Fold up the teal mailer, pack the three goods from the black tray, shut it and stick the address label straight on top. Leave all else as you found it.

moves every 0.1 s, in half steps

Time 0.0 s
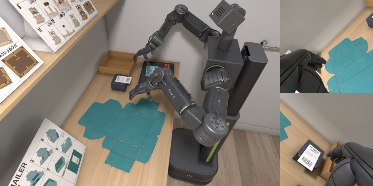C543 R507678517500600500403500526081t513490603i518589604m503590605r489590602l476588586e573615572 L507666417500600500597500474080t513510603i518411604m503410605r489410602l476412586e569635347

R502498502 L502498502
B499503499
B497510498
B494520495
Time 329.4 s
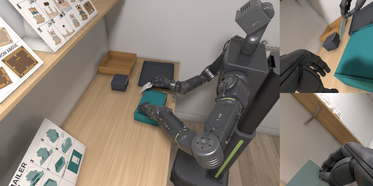C543 R527695478414546523455411511000t513536603i518544605m503544605r490539601l477540592e632701516 L514701423487597521546525415034t512484605i518438605m503437605r489436602l477435592e563641330

R556520401500506511500e516524430 L481508549480544493500
R522536397501504508500 L483508548480544493500
R498542416 L483508546480544493500
R492538449 L483508546481544495500
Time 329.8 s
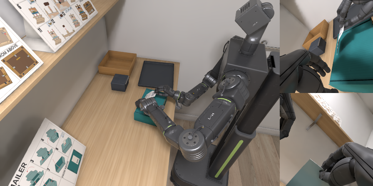C543 R531700462413542526459409512000t513536603i518544605m503544605r490539601l477540592e633704503 L511703431495599511523512403034t512484605i518438605m503437605r489436602l477435592e554648339

R501534478t500511496r499501500 L483508546481544495500
R514534492 L483508548481544495500
R524536494 L488506540485536495500
R526540494 L493504525490522498500
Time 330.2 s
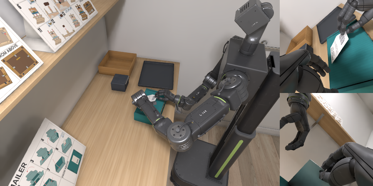C543 R533707460413542526459409512000t512536603i518544605m503544605r489540601l477540592e633705501 L508705438500600502499502400034t512484605i518438605m503437605r489436602l477435592e546653351

R523540493
R518538492 L501498502
R514528496
R508516499
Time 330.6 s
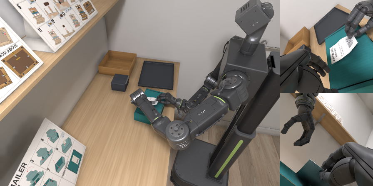C543 R535713459413542526460409512000t512536603i518544605m503544605r489540601l477540592e634705500 L508705438500600501497501400034t512484605i518438605m503437605r489436602l477435592e544653353

hold
hold
R503500501
hold
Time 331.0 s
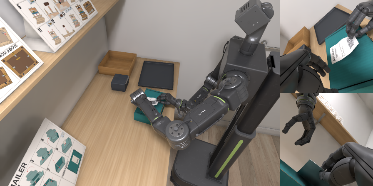C543 R535713459413542526459409512000t512536603i518544605m503544605r489540601l477540592e635705500 L508705438500600501497501400034t512484605i518438605m503437605r489436602l477435592e544653353

L505500507
R503500503500494500500 L516506539
R503504503500490500500 L527512575
R504506505 L536518602
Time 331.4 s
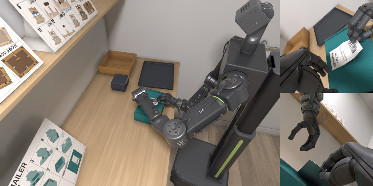C543 R536714459412543523459409510000t512536603i518544605m503544605r489540601l477540592e635705501 L510706446500600500497500400034t512484605i518438605m503437605r489436602l477435592e543655356

R505508502 L540524611e472526577
R504506500 L540542605
L535556589500500500500
L523554560
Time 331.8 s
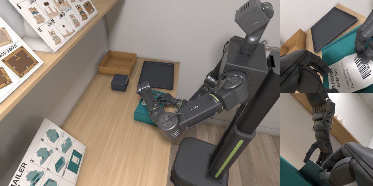C543 R536715459412542522459409510000t512535603i518544605m503544605r489540601l477540592e635705502 L516714463501600500497500400034t512484605i518438605m503437605r489436602l477435592e539661369

L513544531
L506532510
L504522500
L504512498
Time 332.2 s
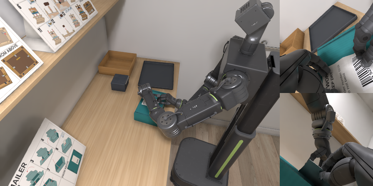C543 R536715459412542522459409510000t512535603i518544605m503544605r489540601l477540592e635705502 L517718465500600500497500400034t512484605i517438605m503437605r489436602l477435592e539664373

R503500501
Li500499500
Lm500500501
Ri499490496 Lt501499500
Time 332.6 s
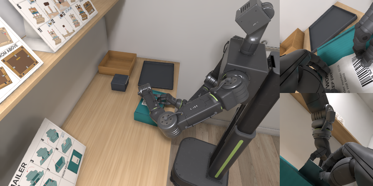C543 R536715459412542522459409510000t512535604i518544605m503544605r489540601l477540592e635705502 L517718465500600501497501400034t512485605i517438605m503437605r489436602l477435592e539664373

hold
Rt500506498i500495498m500497499
Rt500501500i501500500m500500501
Rt500499500i500501500m500501500r500501500l500501500
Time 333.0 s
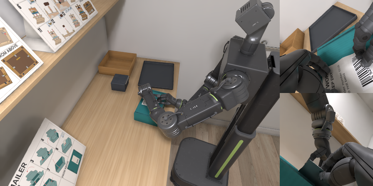C543 R536715459412542522459409510000t512534604i518544605m503544606r489540601l477540592e635705502 L517718465500600501497501400035t512485605i517438605m503437605r489436602l477435592e539664373

Rt500498500i500502500m500502500r500502500l500502500 Li501498500
Ri500502499m500503499r500503500l500503500
Rt500497500i500503500m500503500r500504500l500504500 Lm500499502
Rt500490500i500509500m500509500r500509500l499512500 Li500500501
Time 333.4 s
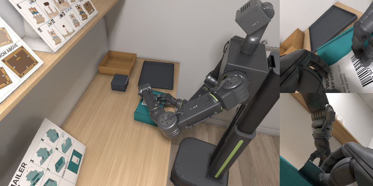C543 R536715459412542522459409510003t512532604i518547605m503547605r489543601l477544592e635705502 L517718465500600501497501400035t512485605i518436605m503438605r489436602l477435592e539664373

Rt500488500i500508501l499513500 Lt501498499i499501500
Rt500488500m500507500r500509501l500508500
Rt500491500i500503501r500507501l500506500
Rr500505501 Lt500501501i500501500
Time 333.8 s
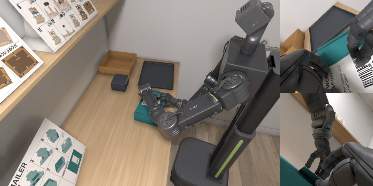C543 R536715459412542522459409510023t513519604i518554606m503555605r489554602l477555592e635705502 L517718466500600501497501400032t513483604i517437605m503438605r489436602l477435592e539664373

Ri500501500 Lm500497502
R512498497t500500501
R527500493
R552498485t500502500 Lt499502500
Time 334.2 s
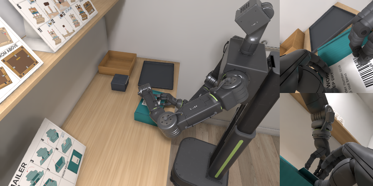C543 R538715458412542522459409510024t513519605i518555605m503555605r489555602l477557592e636705502 L517718466500600501497501400033t514484605i518438605m504439605r489436602l477435592e539664373

R577494476t500503500 Lm500496502
R590486493500502500500t500504500 L507510495
R595478525498506501500t500504500e585498523 L518512492
R587468563501508502500e593488546 L531512487m500496502
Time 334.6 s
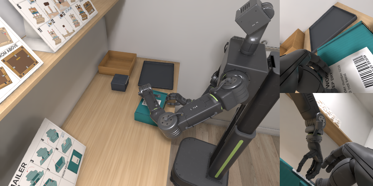C543 R553713458413543523459410511020t513522605i518555605m503555605r489555602l477557592e646705504 L518718465500600501497501400033t512484604i518438605m503437605r489436602l477435592e540664373

R573464591 L547512483
R558462608501504502500 L559512480t501502500m500497501
R545464618 L562512478
R538464623 L564512477t505503501m501498501
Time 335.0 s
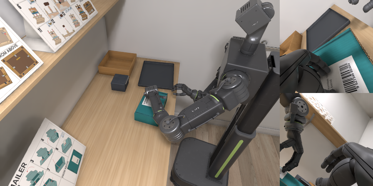C543 R563706476413543524459410512020t513523605i518555605m503555605r489555602l477557592e660700518 L527719462499600501497501400035t510484604i518438605m502435605r489436602l477435592e541664368

R535464624 L562512476t505502501m501499501
R527470601501502502500 L558510478m501500501
R516480563 L551510481t501499500m501501501
L537508485
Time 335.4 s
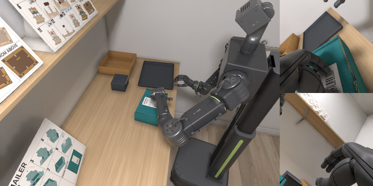C543 R567702492413543525459409512020t513523605i518555605m503555605r489555602l477557592e666691532 L536719459499600501497501400036t513485605i518438605m503435605r489436602l477435592e544665363

L521508489
L509488490m501501501
L503454486
L492428471m501502501
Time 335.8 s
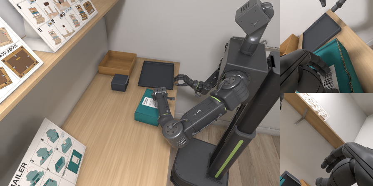C543 R567702492413542525459409512020t513523605i518555605m503555605r489555602l477557592e667691533 L537715457500600501497501400035t513485605i518438605m504436606r489436602l477435592e544664361

L478424447m500501499
L468436424t499500500
L460450410
L458458405
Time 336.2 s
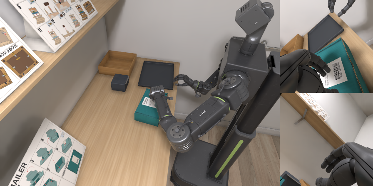C543 R567702492413542525460409512020t513523605i518555605m503555605r489555602l477557592e667691533 L531704445500600501497501400035t513485605i518438605m504437605r489436602l477435592e546655352

L455462404
L455464402
L456466401
L464472420
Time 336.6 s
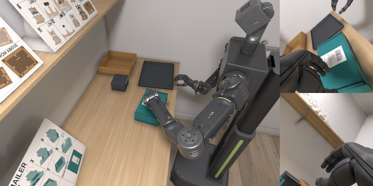C543 R567702492413542525460409512020t513523605i518555605m503555605r489555602l477557592e667691533 L523699428500600501497501400035t512485605i518438605m504437605r489436602l477435592e552647340

L480484452
hold
hold
hold
